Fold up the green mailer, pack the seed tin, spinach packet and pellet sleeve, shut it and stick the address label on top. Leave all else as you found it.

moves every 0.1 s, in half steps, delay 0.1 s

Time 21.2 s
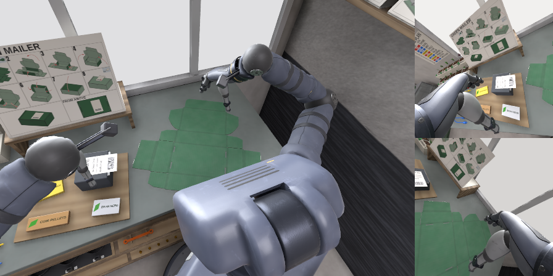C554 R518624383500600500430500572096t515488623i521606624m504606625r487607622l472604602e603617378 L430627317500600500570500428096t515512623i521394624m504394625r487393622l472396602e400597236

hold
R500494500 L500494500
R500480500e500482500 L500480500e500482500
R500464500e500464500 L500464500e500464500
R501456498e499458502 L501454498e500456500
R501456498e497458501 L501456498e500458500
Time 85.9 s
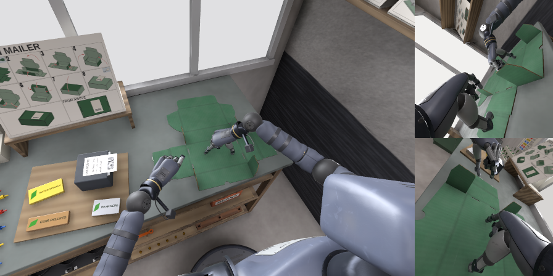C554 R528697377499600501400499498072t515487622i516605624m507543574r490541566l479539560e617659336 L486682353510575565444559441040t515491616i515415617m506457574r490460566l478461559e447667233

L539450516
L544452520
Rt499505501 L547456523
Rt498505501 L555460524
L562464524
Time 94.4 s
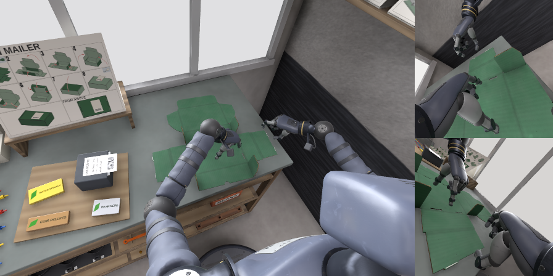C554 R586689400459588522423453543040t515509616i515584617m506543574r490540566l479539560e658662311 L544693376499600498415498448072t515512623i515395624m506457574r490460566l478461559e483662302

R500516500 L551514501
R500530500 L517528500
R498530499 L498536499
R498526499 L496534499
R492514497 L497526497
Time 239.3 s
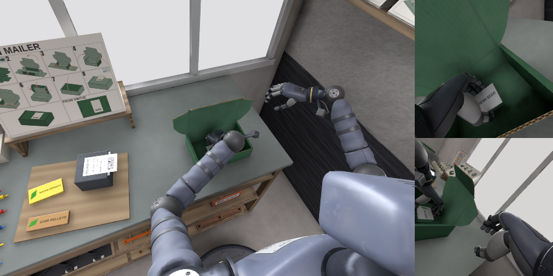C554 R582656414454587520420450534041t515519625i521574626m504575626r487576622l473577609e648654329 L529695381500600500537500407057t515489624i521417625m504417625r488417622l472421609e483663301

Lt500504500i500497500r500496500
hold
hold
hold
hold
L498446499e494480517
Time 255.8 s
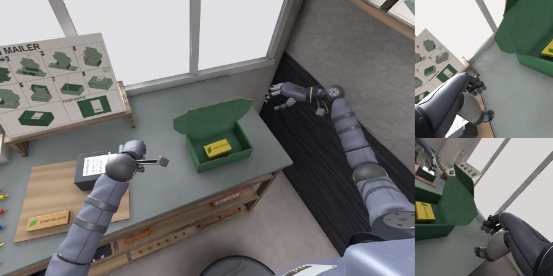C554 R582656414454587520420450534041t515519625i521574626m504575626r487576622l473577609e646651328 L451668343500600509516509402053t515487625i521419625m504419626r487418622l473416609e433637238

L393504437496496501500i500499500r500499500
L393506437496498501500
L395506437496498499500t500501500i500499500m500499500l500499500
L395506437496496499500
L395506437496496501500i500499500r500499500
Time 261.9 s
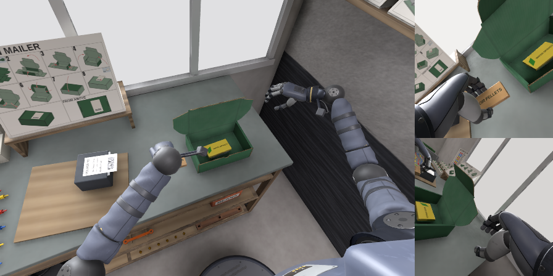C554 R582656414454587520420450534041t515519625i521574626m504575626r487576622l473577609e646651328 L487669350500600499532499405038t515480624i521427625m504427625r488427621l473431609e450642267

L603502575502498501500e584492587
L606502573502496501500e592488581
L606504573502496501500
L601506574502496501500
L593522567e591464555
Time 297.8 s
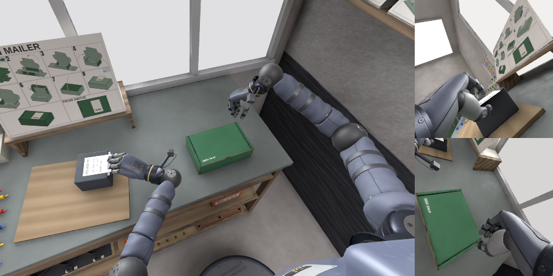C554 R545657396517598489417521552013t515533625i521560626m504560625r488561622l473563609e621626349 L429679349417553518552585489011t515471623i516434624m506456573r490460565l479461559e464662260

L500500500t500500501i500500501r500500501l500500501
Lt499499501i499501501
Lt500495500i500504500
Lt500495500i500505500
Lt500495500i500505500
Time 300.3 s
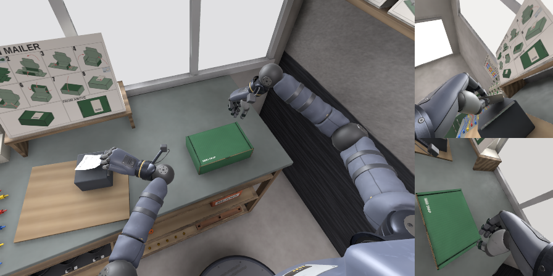C554 R545657396517598489417521552013t515533625i521560626m504560625r488561622l473563609e621626349 L422666347417553518552585489000t515457623i518448625m506456564r490459557l479460552e457659257

L465448492
L465446492t503483493i502519491r500498499l500499499e469474491
L468444493e470472494
L479442495
L516456502500510500500
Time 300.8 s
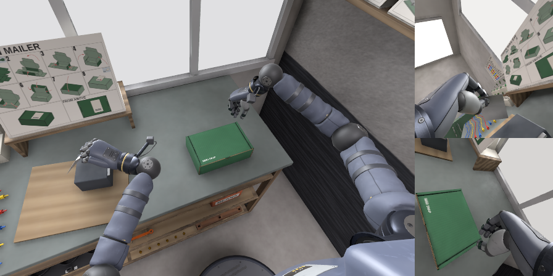C554 R545657396517598489417521552013t515533625i521560626m504560625r488561622l473563609e621626349 L413651346417553518552585489000t515457623i517448625m506455563r490457556l478458551e449652255

L571482515500526500500
L608502523500536500500e505514491
L620508526499540502500e508514494
L618510525500540500500e511514498
L617508524500540500500e513514500
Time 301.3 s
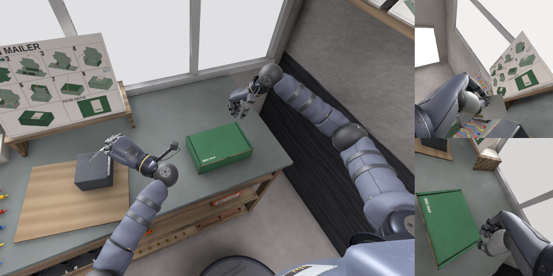C554 R545657396517598489417521552013t515533625i521560626m504560625r488561622l473563609e621626349 L438650352425553540546585474000t515457623i517448625m506455563r490457556l478458551e450655253

L616508526500540500500e513512505
L616508526500540500500e514510507
L616508526501540498500e516508510
L616508526501542498500e516508514
L616508526500542500500e517506517
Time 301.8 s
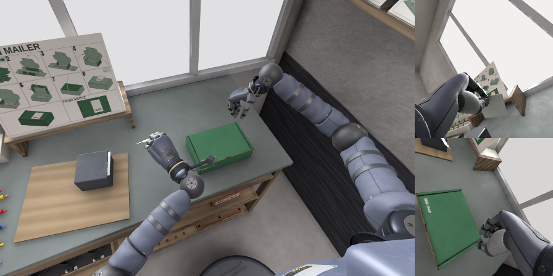C554 R545657396517598489417521552013t515533625i521560626m504560625r488561622l473563609e621626349 L474652361449553568532585457000t515457623i517448625m506455563r490457556l478458551e455658256

L613506527500540500500e519504519
L613506527500540500500e521500524
L613508527500540500500e520498526
L613508529501542498500t505483493e524498530
L615508530501542498500e525496532
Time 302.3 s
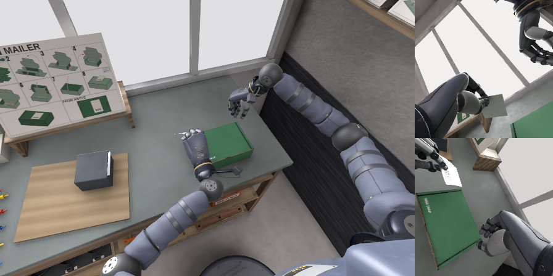C554 R545657396517598489417521552013t515533625i521560626m504560625r488561622l473563609e621626349 L508654370478553582514585449000t515457623i517448625m506455563r490457556l478458551e462659263

L613508529500540500500e528492535
L613506529500540500500e532490537
L588504522500532500500e524490530
L541502510500516500500
hold
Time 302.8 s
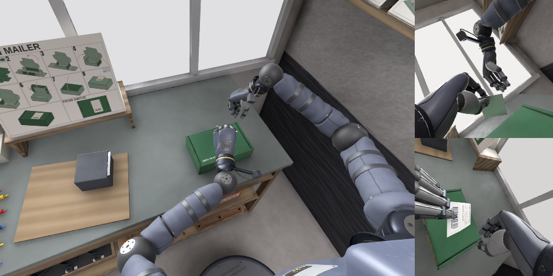C554 R545657396517598489417521552013t515533625i521560626m504560625r488561622l473563609e621626349 L533656376503553585498585447000t515457623i517448625m506455563r490457556l478458551e468657271

hold
hold
hold
R482510491 L502520505500492500500
R464518483 L505540510500482500500
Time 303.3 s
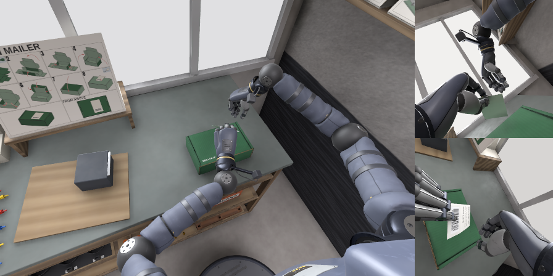C554 R544657396517598489417520553013t515533625i521560626m504560625r488561622l473563609e621626349 L533656376503553585498585447000t515457623i517448625m506455563r490457556l478458551e468657271

R457522478501498498500 L506544506500482500500
R458520481 L507542498500488500500
R462526482 L508542488500494500500e520518492
R465532485 L509540482e510514489
R467536491 L506544483e507516486
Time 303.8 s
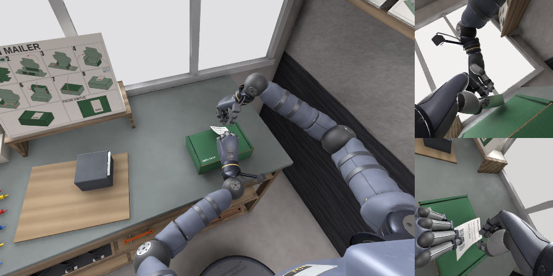C554 R532665391518598489417521552012t515533625i521560626m504560625r488561622l473563609e613630349 L535669375493553584504585447000t515457623i517448625m506455563r490457556l478458551e477664269

R471540492 L505542487e508514488
R484546497 L503526492
R494548498
R500544500
R502536501
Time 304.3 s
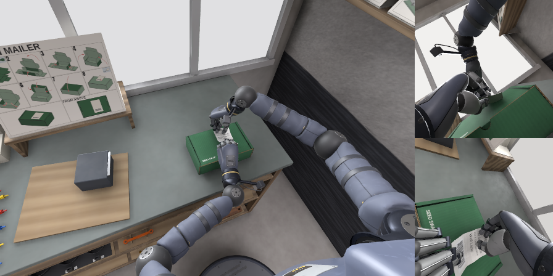C554 R528677390518598489417521552012t515533625i521560626m504560625r488561622l473563609e610635347 L536675374493553584504585447000t515457623i517448625m506455563r490457556l478458551e478666267

R504524495 L500500500
R505516491i500503500m500502501
R508514490i501504501
R508514490i501505501
Ri501505501m500502501
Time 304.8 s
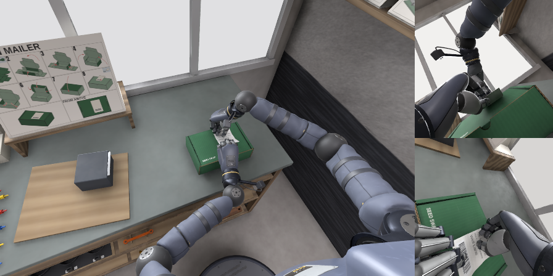C554 R529678388517598490417520552011t515533625i521558625m504559625r488561622l473563609e612636346 L536675374493553584504585447000t517457624i517448625m506455563r490457556l478458551e478666267

Ri500505501m500502501
Ri500506502
Rm500503501
R503514497 Lt502486495i502514494
Ri501506502m500503501 Lt501495498i501505498
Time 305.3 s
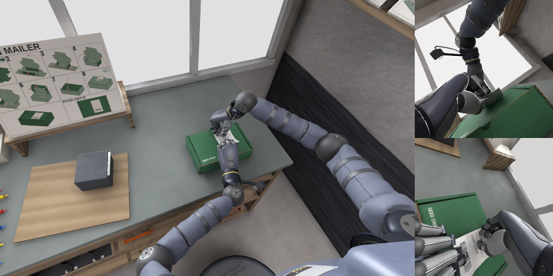C554 R529678388517598490417520552012t515533625i521559625m504560625r488561622l473563609e612636346 L536675374493553584504585447000t517458624i517448625m506455563r490457556l478458551e478666267

Ri501507502 Lt500501500i500499500
Lt500502500i500498500
Rm500502502 Lt500503500i500497500
Ri501508502 Lt500504500i500496500
Lt499509500i499493500m500502503r500502504l500502504
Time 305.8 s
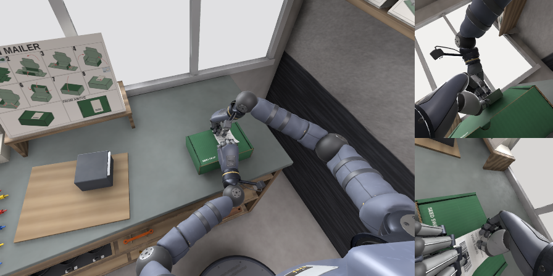C554 R529678388517598490417520552012t515533625i521559625m504560625r488561622l473563609e612636346 L536675374493553584504585447000t517461624i517444625m506455563r490457556l478458551e478666267

Lt499510500i499494500m500501504r500501503l500501503
Ri501509503m499503502 Lt498510500i499495500m500501508r500502507l501502506
Lt498507500r500500504l500500503
L499500502496498499500m500500503r500500504l500500503
L497500508480498497500t498502501m500500502r500500502l500500502
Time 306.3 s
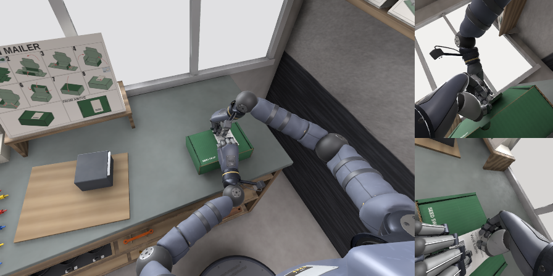C554 R529678388517598490417520552012t515533625i521559625m504560625r488561622l473563609e612636346 L536675374493554584505584446011t515473624i516437625m506457571r490459563l478460557e479666267

Ri501510502 L498498512461498497500t498500501m500500502r500500502
Rm500503501 L497498514453500496500e492466535
L499500510455502497500t499498500m500500502r500500502l501500501
Ri501510502 L499502508461500497500t500498500m500500502r500501501
L501502504469500498500t499498500r500501501l500501501
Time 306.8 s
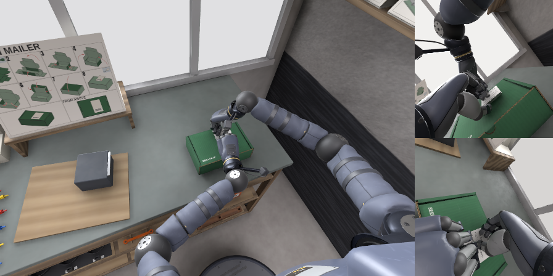C554 R529678388517598490417520552012t515533625i521559625m504560625r488561622l473563609e612636346 L535676375495580560507561421010t514472625i516437625m506457573r490459565l479460559e478660273

L503500499477500498500t500498500l500501501
L505500493484500498500t500498500
Ri501511502 L507498487
L506498483
L508498477502500501500t501500500
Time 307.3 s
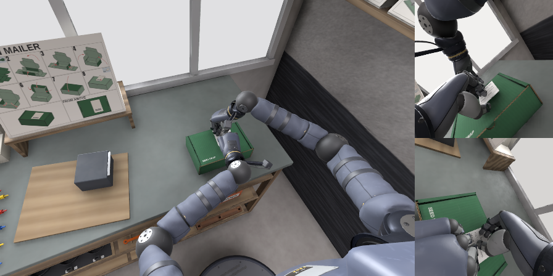C554 R529678388517598490417520552013t515533625i521560625m504561625r488561622l473563609e612636346 L537676372496588547508547412007t514469625i516437625m507457574r490460566l479461560e478657277

L508492467508500501500t501505500i499495501e488510485
Ri501511503e502498501 L482480449518500502500t501510500i500491501e461514465
L451470436525500502500t500504500i499496500e436518441
Rm500503502 L420472438521500501500t500509500i500491500e419508429
L400476446515500501500t500501500i500498500e408492423
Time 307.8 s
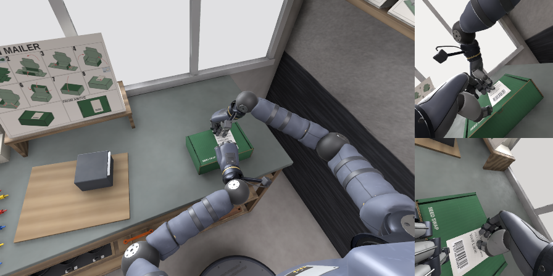C554 R529678388517598490417520552013t515533625i521560625m504561625r488561622l473563609e612636347 L528669358494579561507561421017t515476625i515430626m507457574r490460566l479461560e466660265

L392478451513500500500t500510500i500490500e407480416
L399478456511500500500t500513500i500487500e417476418
L437488474506500500500
Ri500512503m501503501
hold
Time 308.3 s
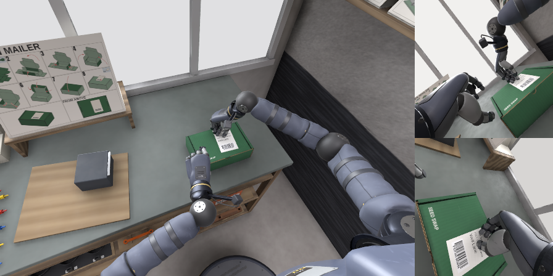C554 R529678388517598490417520552013t515533625i521560625m504561626r488561622l473563609e612636347 L508665348494574567507567426039t515490625i515415626m506457574r490460566l479461560e449656249

hold
Ri501512502
hold
Rm499502501 L498502506
Rm499502501
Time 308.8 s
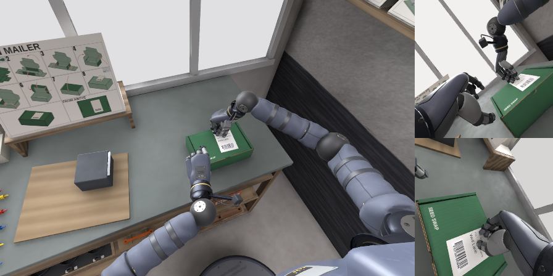C554 R529678388517598490417520552013t515533625i521560625m505561625r488561622l473563609e612636347 L509665348494574567507567426041t515492625i515414626m506457574r490460566l479461560e449656249

hold
Ri501513503
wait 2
R517516493504504506500m500501501
R531514485510506514500i501513502
R532516475511508517500 L499502502
R527518467511508517500i500505500m500499499
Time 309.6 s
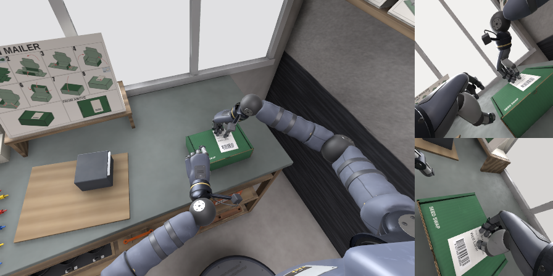C554 R532678386508600495417509556019t515533625i522570627m504562626r488561622l473563609e623639344 L508665349494574567507567426041t515492625i515414626m506457574r490460566l479461560e449656249

R521516459510508514500i500497500m500498499
R517514457509506512500i500492499
R514512460504502506500i500489499
R512508466i500488498
R508508477498500499500i500490498
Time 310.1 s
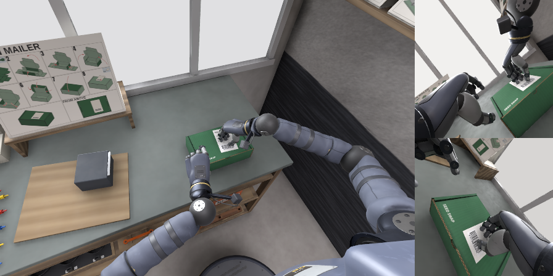C554 R536679378495600504420494560015t515534624i521569627m504561625r488561622l473563609e634642339 L508665349494574567507567426041t515492625i515414626m506457574r490460566l479461560e449656249

R504500489t501493501i500498499m500505500r500505500l500504500
R504464495t501481501i500511500m500513500r500509499l500513500
R512424502t501489501i500504500m500504500r500504500l500503500
R537420515t500490500i500509500m500508500r500509500l500508500
R563438526t500500499i500502500m500501500r500504500l500501500
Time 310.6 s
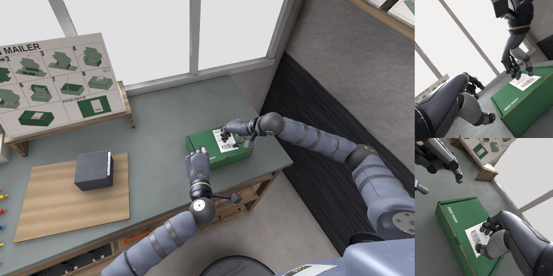C554 R539669375495600503420494560031t515522625i521568626m504568625r488568622l472571609e638637340 L508665349494574567507567426041t515492625i515414626m506457574r490460566l479461560e449656249

R579450534t500492500i500511500m500511500r500511500l500511500
R585458536t500499500i500503500m500502500r500502500l500502500e559458483
R582460538t500492500i499509500m500509500r500509500l500509500e555458481
R577462536t500486500i499514500m500514500r500515500l500514498
R548476521t500480500i500520500m500520500r500520500l500519496
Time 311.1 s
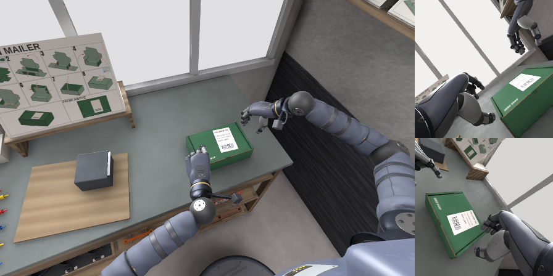C554 R561656385495600503420494560047t515516625i521578626m504578626r488578622l472581610e654627335 L508665349494574567507567426041t515492625i515414626m506457574r490460566l479461560e449656249

hold
Rl500506498
hold
hold
hold
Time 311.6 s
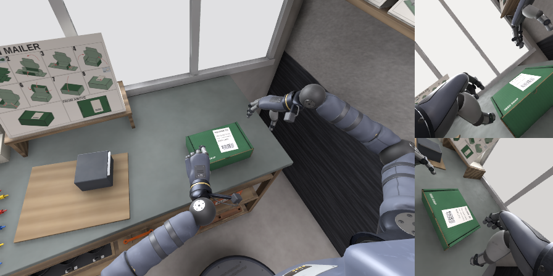C554 R564654387496600503420495560083t515497625i521596626m504595626r488596622l472597606e655626335 L508665349494574567507567426041t515492625i515414626m506457574r490460566l479461560e449656249

hold
R500500500
hold
hold
hold
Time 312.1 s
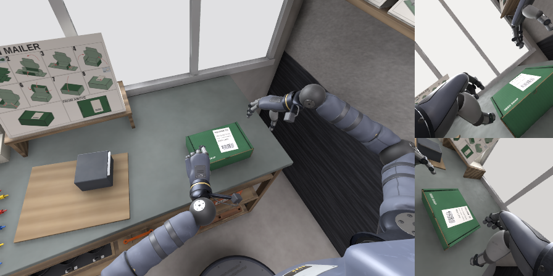C554 R564654387496600503420495560083t515497625i521596626m504595626r488596622l472597606e655626335 L508665349494574567507567426041t515492625i515414626m506457574r490460566l479461560e449656249

hold
hold
hold
hold
hold
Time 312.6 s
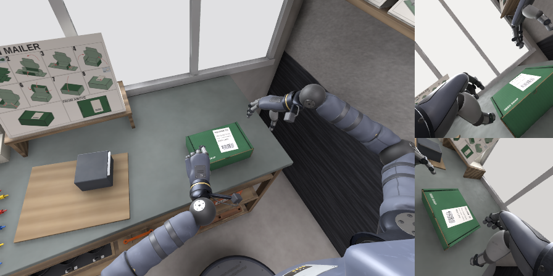C554 R565654387496600503420495560083t515497625i521596626m504595626r488596622l472597606e655626335 L508665349494574567507567426041t515492625i515414626m506457574r490460566l479461560e449656249

done
